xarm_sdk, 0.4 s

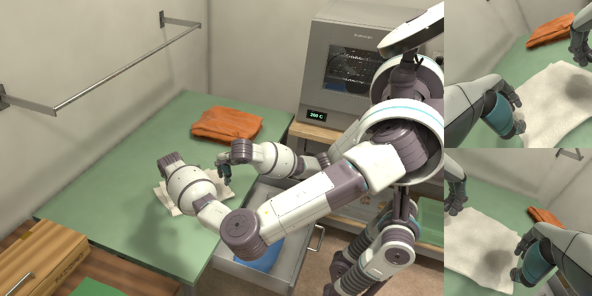R 623 4 887, 2 -1 -100, 69 -72 2, 32, tips 21 32 153, 30 84 154, 5 84 155. L 787 159 883, 0 -2 -100, -69 73 -2, 32, tips 21 -32 153, 30 -84 155, 6 -84 155. Base. Camera 107 1175 1938, 34 -75 -57, -91 -42 1
right.set_servo_cartesian([622.6, 4.2, 887.3, 178.8, -0.2, 43.9])
right.set_gripper_position(228)
right.move_thumb(21.2, 31.8, 153.1)
right.move_index(29.7, 84.2, 154.2)
right.move_middle(5.5, 84.1, 154.5)
left.set_servo_cartesian([786.5, 159.2, 883.4, -178.9, -0.8, -136.6])
left.set_gripper_position(227)
left.move_thumb(21.5, -31.9, 153.0)
left.move_index(30.0, -84.1, 154.7)
left.move_middle(5.6, -83.9, 154.7)
base.move(0.0, 0.0, 0.0)

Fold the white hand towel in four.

right.set_servo_cartesian([669.1, -52.4, 883.2, 178.6, -0.3, 43.9])
right.move_thumb(21.9, 32.0, 152.6)
right.move_index(29.7, 84.6, 154.1)
right.move_middle(5.5, 84.2, 154.5)
left.set_servo_cartesian([837.0, 108.1, 879.7, -179.0, -0.3, -136.6])
left.set_gripper_position(228)
left.move_thumb(21.5, -31.3, 152.9)
left.move_index(30.1, -84.0, 154.7)
left.move_middle(5.6, -83.8, 154.7)
base.move(-0.1, 0.2, 0.0)
